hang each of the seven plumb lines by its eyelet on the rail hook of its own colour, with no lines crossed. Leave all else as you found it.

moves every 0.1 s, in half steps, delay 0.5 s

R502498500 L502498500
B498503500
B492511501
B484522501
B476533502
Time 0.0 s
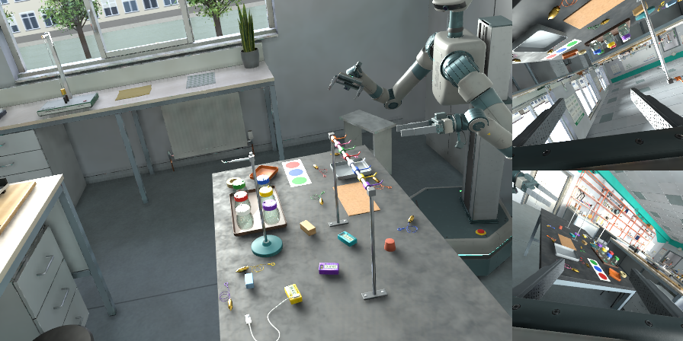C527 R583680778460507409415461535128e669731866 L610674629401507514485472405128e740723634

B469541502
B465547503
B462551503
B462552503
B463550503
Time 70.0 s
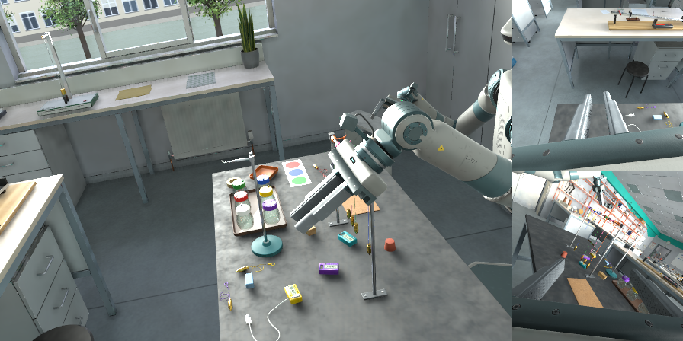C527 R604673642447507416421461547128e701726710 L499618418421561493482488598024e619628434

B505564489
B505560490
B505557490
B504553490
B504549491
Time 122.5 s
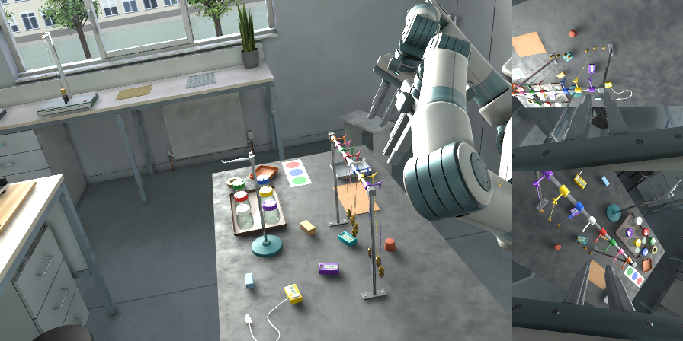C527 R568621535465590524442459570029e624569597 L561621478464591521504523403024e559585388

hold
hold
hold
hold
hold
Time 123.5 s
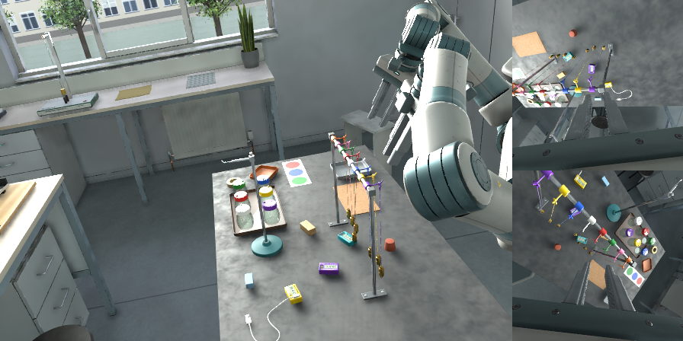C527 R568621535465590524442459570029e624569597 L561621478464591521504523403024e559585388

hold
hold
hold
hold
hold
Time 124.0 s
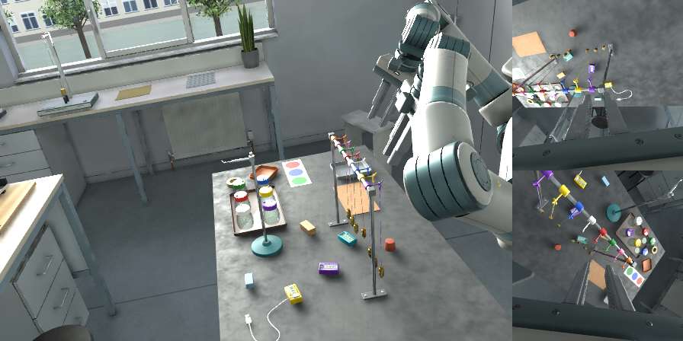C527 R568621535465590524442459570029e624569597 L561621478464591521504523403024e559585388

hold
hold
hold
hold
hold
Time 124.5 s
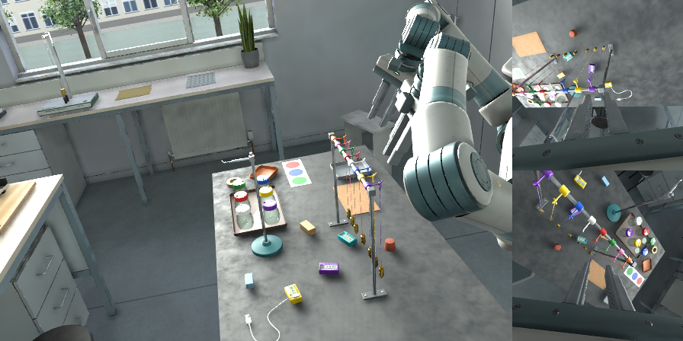C527 R568621535465590524442459570029e624569597 L561621478464591521504523403024e559585388

hold
hold
hold
hold
hold
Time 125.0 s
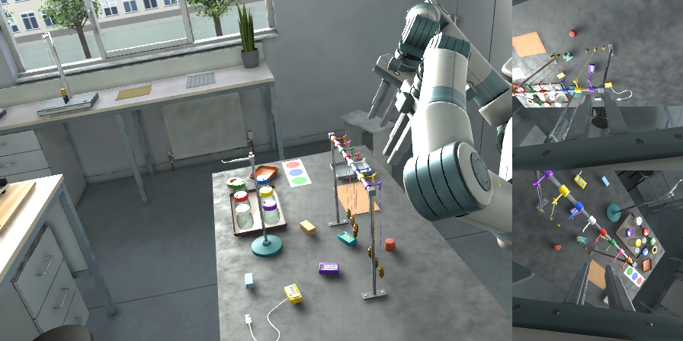C527 R568621535465590524442459570029e624569597 L561621478464591521504523403024e559585388

hold
hold
hold
hold
hold
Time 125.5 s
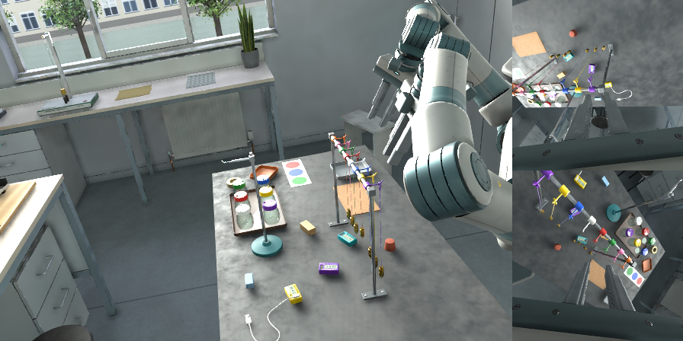C527 R568621535465590524442459570029e624569597 L561621478464591521504523403024e559585388

done
